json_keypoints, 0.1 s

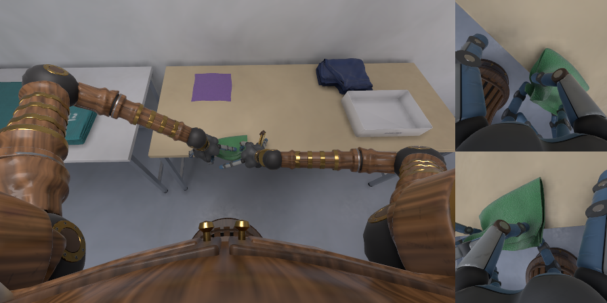R 549 -102 831, 52 31 -79, -67 -42 -61, 18, tips 0 -18 179, 144 0 160, 0 19 179, -146 0 158. L 550 67 839, 27 -14 -95, 96 9 26, 8, tips 0 14 175, 115 0 177, -1 -14 175, -123 0 175. Base. Camera 101 -3 1703, 47 -1 -89, -3 -100 0
{"right": {"points": [486.5, -139.1, 926.3, 562.1, -93.7, 842.8, 536.4, -109.6, 819.5], "thumb": [0.0, -18.4, 178.9], "index": [143.6, 0.1, 159.8], "middle": [-0.2, 19.4, 179.4], "ring": [-145.7, -0.1, 157.6]}, "left": {"points": [518.3, 83.9, 953.6, 564.0, 68.5, 842.8, 536.8, 65.9, 835.6], "thumb": [0.0, 13.9, 175.5], "index": [114.9, -0.2, 176.8], "middle": [-0.6, -14.0, 175.1], "ring": [-123.3, 0.0, 174.6]}, "base": [0.0, 0.0, 0.000]}

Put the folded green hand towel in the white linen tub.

{"right": {"points": [486.4, -139.4, 926.3, 557.8, -96.7, 838.9, 540.6, -107.3, 823.4], "thumb": [0.0, -12.7, 175.4], "index": [142.6, 0.1, 160.3], "middle": [-0.2, 9.1, 173.7], "ring": [-140.7, -0.1, 161.6]}, "left": {"points": [518.3, 84.2, 953.7, 559.9, 68.3, 841.8, 540.7, 66.5, 836.7], "thumb": [0.0, 10.8, 173.6], "index": [115.0, -0.2, 176.8], "middle": [-0.3, -7.1, 171.3], "ring": [-128.9, 0.0, 170.8]}, "base": [0.0, 0.1, 0.000]}
